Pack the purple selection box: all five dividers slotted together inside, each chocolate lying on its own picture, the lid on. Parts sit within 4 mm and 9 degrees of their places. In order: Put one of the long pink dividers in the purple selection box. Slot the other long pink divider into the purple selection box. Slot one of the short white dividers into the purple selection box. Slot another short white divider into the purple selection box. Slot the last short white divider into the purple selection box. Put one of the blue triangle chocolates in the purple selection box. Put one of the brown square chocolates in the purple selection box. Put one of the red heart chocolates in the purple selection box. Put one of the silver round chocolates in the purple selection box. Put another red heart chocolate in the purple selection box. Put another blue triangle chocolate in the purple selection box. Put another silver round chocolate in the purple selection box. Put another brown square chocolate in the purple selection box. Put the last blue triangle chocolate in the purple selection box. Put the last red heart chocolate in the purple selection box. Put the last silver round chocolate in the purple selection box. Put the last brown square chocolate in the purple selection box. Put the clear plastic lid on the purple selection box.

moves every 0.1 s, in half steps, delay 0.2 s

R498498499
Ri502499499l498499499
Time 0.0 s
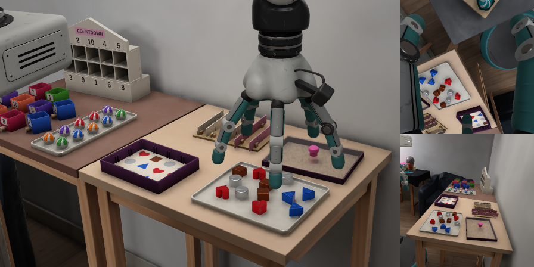C525 R525595438500600500411500546158t500410647i585472647m553573647r447573647l415472647e467449443

Ri510497495l490497495
Ri519494489l481494489
Ri518494489l482494489
Ri516495489l484495489
Ri512496491l488496491
hold
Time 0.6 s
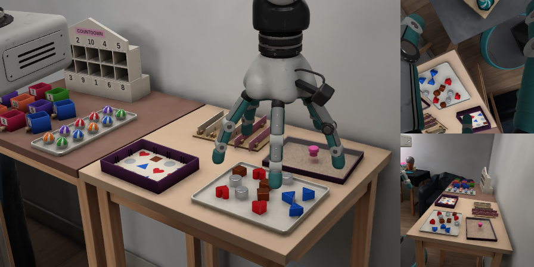C525 R525595438500600500411500546158t500410647i603466637m553573647r447573647l397466637e467449443

hold
R498498506
R499496523t500504500m498497500r502497500
R498494545t500507500m496494500r504494500
R498492571t500510500m494492500r506492500
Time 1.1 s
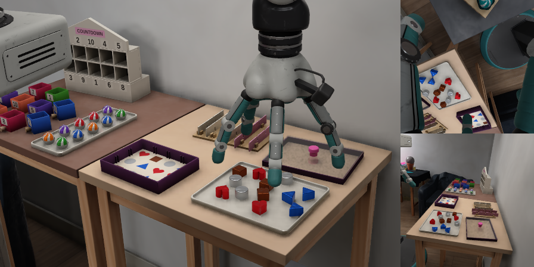C525 R525595438500600500411500546158t500410647i613463629m553573647r447573647l387463629e467449443

R499490589500502500500t500510500m494492500r506492500
R499490593t500509500m494492500r506492500
R499490593t500507500m494492500r506492500
R498492595502502501500t500505500m494491500r506491500
R498492595t500505500m494491500r506491500
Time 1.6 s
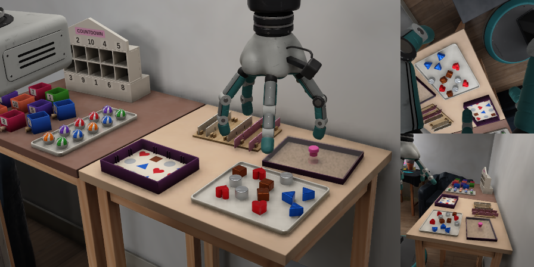C525 R525593461500600499412500547134t500425647i613463629m544560647r456560647l387463629e466448453

R499492593501502498500t500506500m494491500r506491500
R497492592501502498500t500507500m493491500r507491500
R499492593502502501500t500508500m493491500r507491500
R499494593502502501500t500508500m493491500r507491500
R499494593t500508500m493491500r507491500
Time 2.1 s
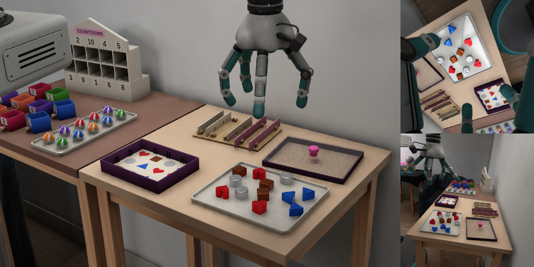C525 R525591487500600499413501549105t500435647i613463629m534547647r466547647l387463629e465449465

R499492593503502499500t500508500m493491500r507491500
R497494592502504501500t500509500m493490500r507490500
R499494593t500510500m493490500r507490500
R499494593500502500500t500510500m493490500r507490500
R500494591t500511500m493490500r507490500
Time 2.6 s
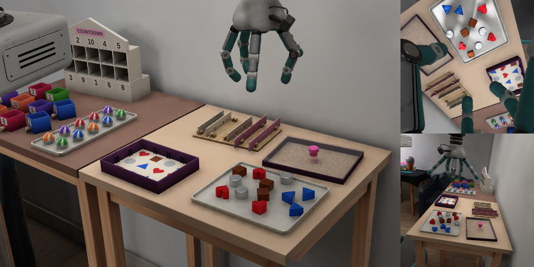C525 R525590514500600500414500551074t500448647i613463629m524533647r476533647l387463629e465453477

R500494591503502499500t500511499m493490499r507490499
R499494593503502499500t500511499m493490499r507490499
R499494593t500511500m493491500r507491500
R499494593500502500500t500511500m497496500r503496500
R500494591t500511500m497496500r503496500
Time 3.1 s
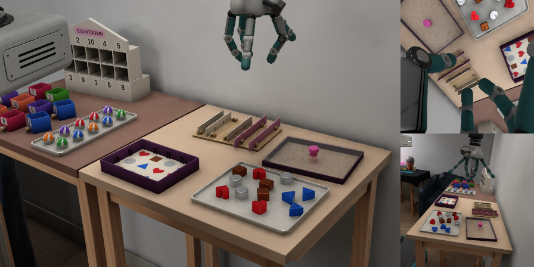C525 R526589541500600500415500552039t500465646i613463629m514519647r486519647l387463629e465460489

R500494591503502499500t500511500m498497500r502497500
R500492587503502499500t500509500m499499499r501499499
R499492578t500505497i499500501m495494497r505494497l501500501
R500494561t500501500i500500499m499499500r501499500l500500499
R500496541t500502501
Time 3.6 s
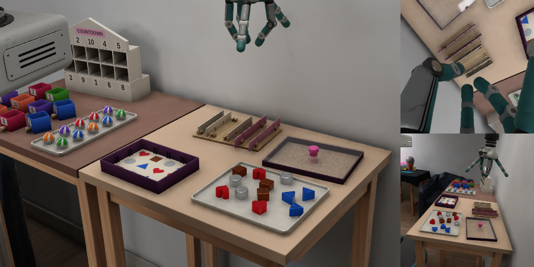C525 R526587566500600500416500554020t500481647i613463629m510514646r490514646l387463629e465472501

R498498521t500507497i499501501m498496497r502496497l501501501
R498498504t500500501i502500498m501501500r499501500l498500498
Rt500500501i503499497m501500500r499500500l497499497
Rt500505498i502499498m497496498r503496498l498499498
Rt500501500i504499496m501501501r499501501l496499497
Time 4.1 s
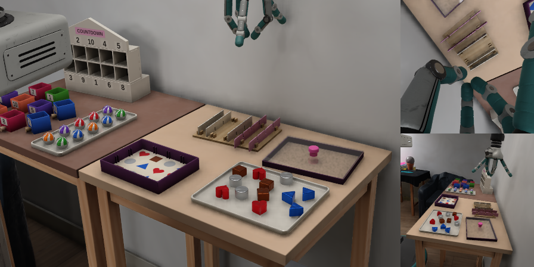C525 R526587574500600500416500554013t500485645i609465633m508511645r492511645l391465633e465478506

Rt500499501l496499496
Rl497499497
R500496496m501502501r499502501
hold
hold
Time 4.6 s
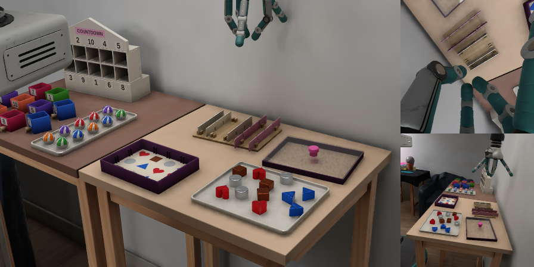C525 R526587574500600500416500554015t500485647i609465632m509512646r491512646l388464630e465478506

hold
R498502499
R498508499e501514503
R499518497e502526501
R499528497e502536501
R499536497e502542501
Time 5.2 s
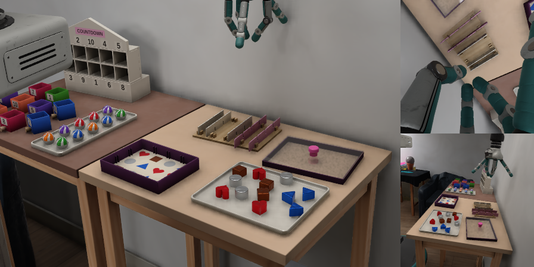C525 R526589574500600500416500554015t500484647i609465632m509513646r491513646l387464629e465478506

R499544497e503548503
R499554497e505552504
R499548497e503548503
R499538497e502544501
R499536497e502544501
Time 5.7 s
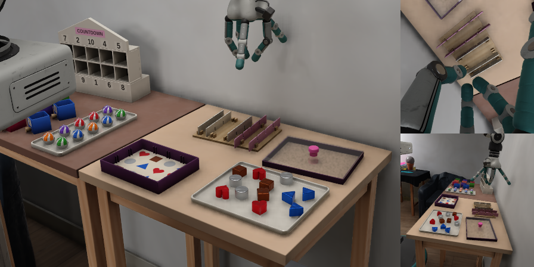C525 R526601574500600500416500554015t500484647i609465632m509513646r491513646l387464629e466490506

R499538497e501546503
R501540498e501546503
R500540500e501546503
R499538497e502544501
R499540497e502546501
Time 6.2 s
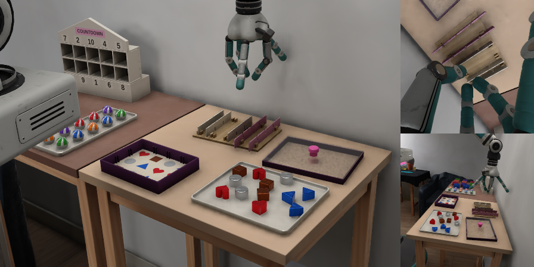C525 R526613574500600500416500554015t500484647i609465632m509513646r491513646l387464629e466501506

R499540497e502546501
R499540497e501546503
R498540499e501546503
R498540499e501546503
R501538498e502546501
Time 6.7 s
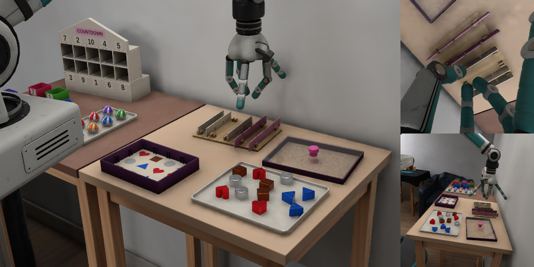C525 R526625574500600500416500554015t500484647i609465632m509513646r491513646l387464629e466513506

R501538498e502546501
R499540497e502546501
R499536497e500544500
R499526497e500538500
R499514497e500524500
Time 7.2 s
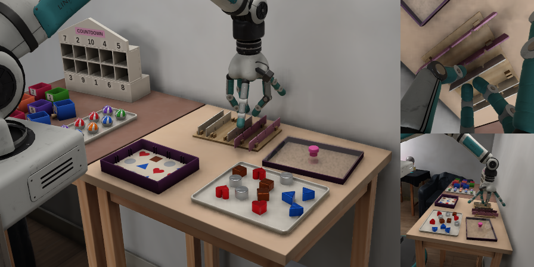C525 R526636574500600500416500554015t500484647i609465632m509513646r491513646l387464629e466525506

hold
hold
hold
hold
hold
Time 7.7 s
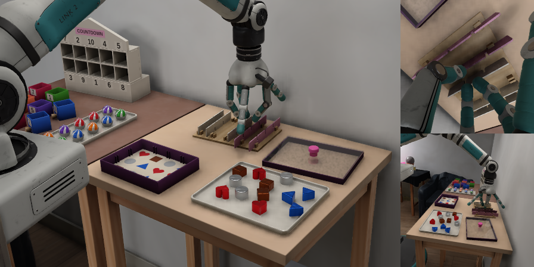C525 R526639574500600500416500554015t500484647i609465632m509513646r491513646l387464629e465530506

R499510491508500497500
R498518484514500493500
R497520486509502493500
R498520495
R500520500
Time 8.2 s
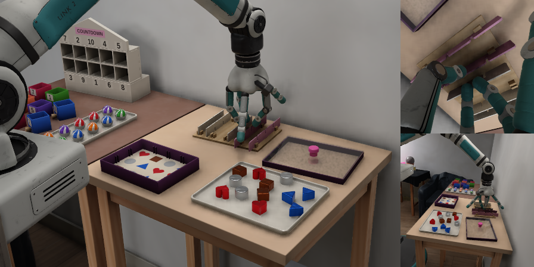C525 R526641573503600505416500554015t500484647i609465632m509513646r491513646l387464629e465527504

R501516498t500502500m499499500r501499500
R499510497t500505500m497496500r503496500
R499506497t500505500
Rt500505500m497496500r503496500
Rt500505500m497496500r503496500
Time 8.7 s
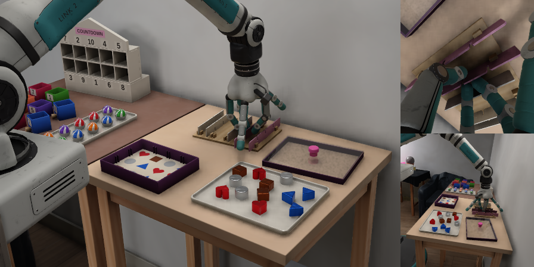C525 R526647572504600506416500554011t500488647i609465632m508511647r492511647l387464629e465528505

Rt500505500m496496500r504496500
Rt500505500m495494502r505494502
Rt500503498i503499497m497496499r503496499
Rt500504497i501499499m497496495r503496495l504501504
Ri499500500l506502505
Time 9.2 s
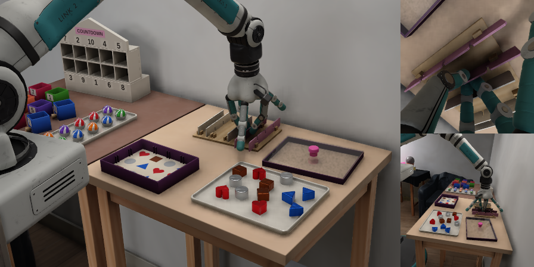C525 R526647572504600506416500554003t500493648i609465632m507508651r493508651l387464629e465528505

Ri499500501
Rt500503498i498500501l504501503
Rl505501504
hold
R499492497i497501503l504501503
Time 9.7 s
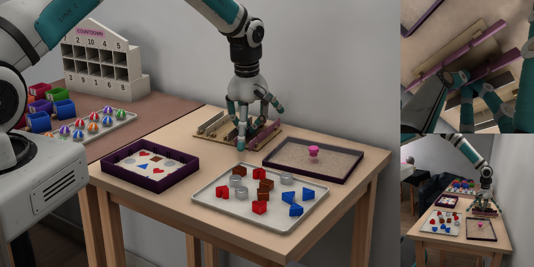C525 R526647572504600506416500554002t500493647i606465635m507508647r493508648l394465635e465529505

R499484497i495502504l502501501
R500470500i496502503
R494458498500504500500i499500500
R472458484500530500500i499500500
R445466470500558500500
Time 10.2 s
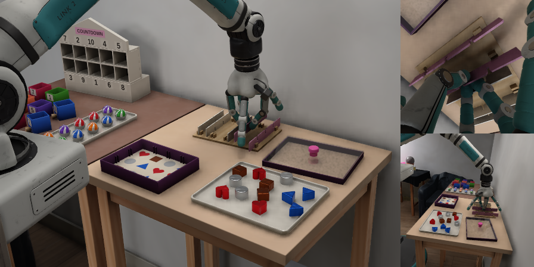C525 R526642572504600506416500555002t500493646i602467638m507508647r493508647l398467638e465527504

R419476456500572500500
R403486447500576500500
R398492443499574502500
R398494443499572502500
R396498442499572502500
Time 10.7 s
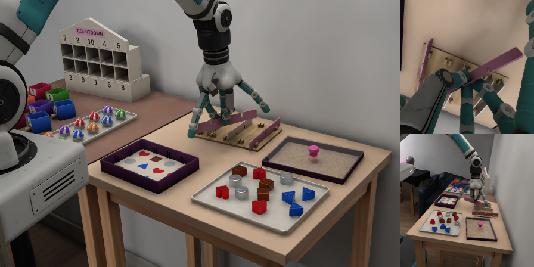C525 R506636562508600503461500592002t500493646i601467638m507508647r493508647l398467638e454511498

R396500444499572502500
R399502446499572502500
R404504445499572502500
R419508454499568502500
R439510465499560502500
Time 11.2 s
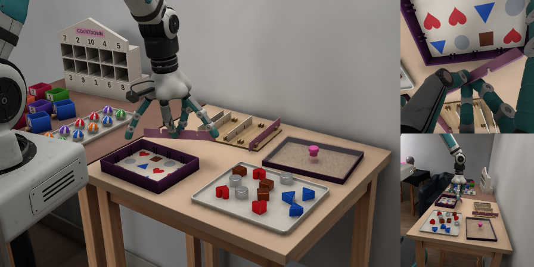C525 R478636546508600498528500596002t500493646i601467638m507508647r493508647l398467638e439498489

R466516479499540502500
R489518491500522500500
R499512497
hold
hold
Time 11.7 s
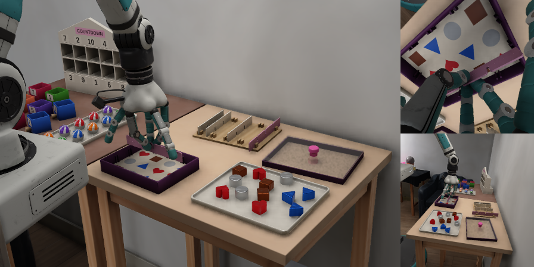C525 R466640540506600495563500577002t500493646i601467638m507508647r493508647l398467638e434496488

hold
R503504499
R504510500
R504510502
R502508501
R502506501
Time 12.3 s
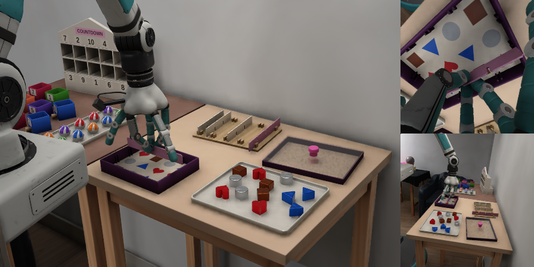C525 R467641540506600495563500577002t500493646i601467638m507508647r493508647l398467638e435497489

R503506499
R503508499
R502508501
R500506500
R499506497
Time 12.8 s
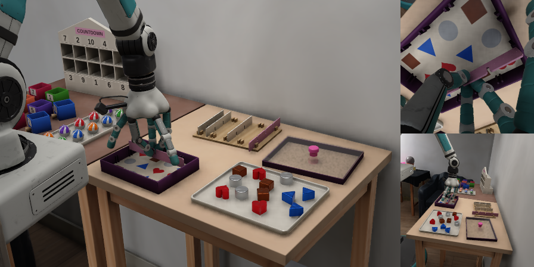C525 R467644541506600495563500577002t500493646i601467638m507508647r493508647l398467638e436498491

R500504496
hold
hold
R501502498
R501506498
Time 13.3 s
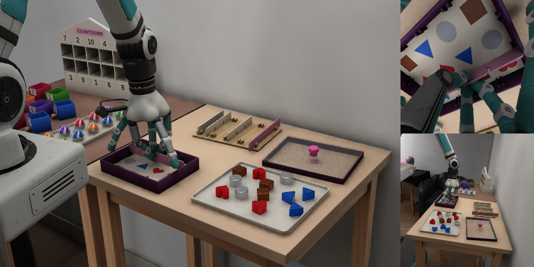C525 R467645541506600495563500577002t500493647i601467638m507508647r493508647l398467638e437499492

R501506498
R501506498t500502499m498498498r503498498
Rt500501499m499499499r501499499
Rt500499500m500501500r499500500
Rr499500500
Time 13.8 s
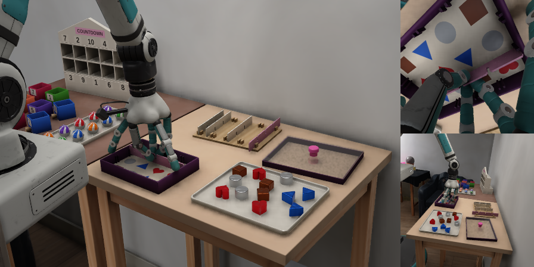C525 R467647541506600495563500577003t500493647i601467638m507508647r493508647l398467638e437500493

Rt500499500m501501500r499501500
Rt500499500
Rt500497500m502502500r499503500
Rt500496500m502503500r498503500
Rt500496500i506498496m501502500r499502500l495498496
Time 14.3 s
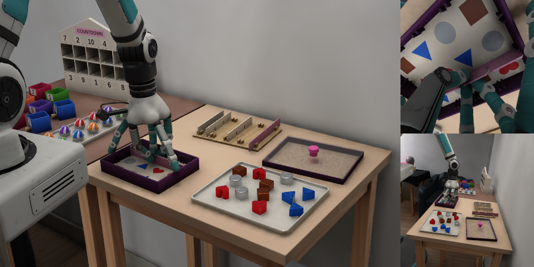C525 R467647541506600495563500577006t500491647i601467638m508509648r492509648l398467638e437500493

Ri508498494m500501499r500501499l492497494
Ri508498494l492498494
Rt500499500i506498495l494498495
R501496498
R501494498i503499498l498499498
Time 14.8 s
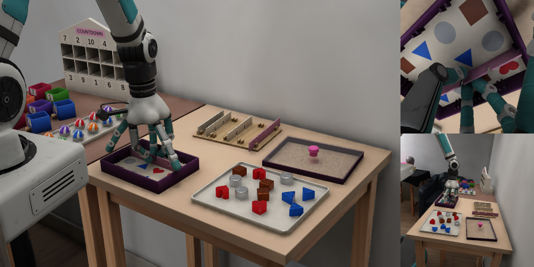C525 R467647541506600495563500577012t500487647i608465633m509511647r491511647l391464633e437500493

R501490498t500498500m501502500r499501500l498500499
R499474497l499500499
R506460501500506500500
R536460511501530503500i502500498
R573470527503556503500
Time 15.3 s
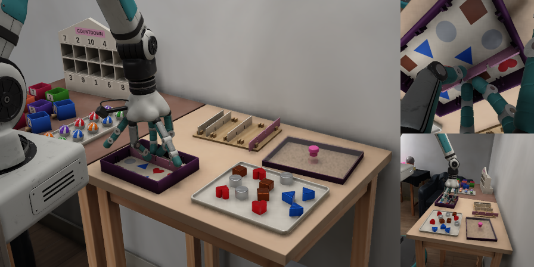C525 R467644541506600495563500577015t500485647i612464630m509512646r491512647l387464629e436498492

R597482537503566503500
R608488542502562501500i503499497
R613492542502558501500
R611494541504558500500
R611496541504558500500i502499498
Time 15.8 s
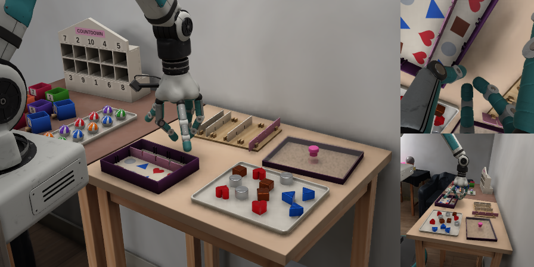C525 R487637549502600495592500540016t500484647i611464631m510513646r491513647l388464629e445503493

R610498543504556500500
R610500543503558499500
R606502541503558497500
R594504539503556497500
R576504531503550497500
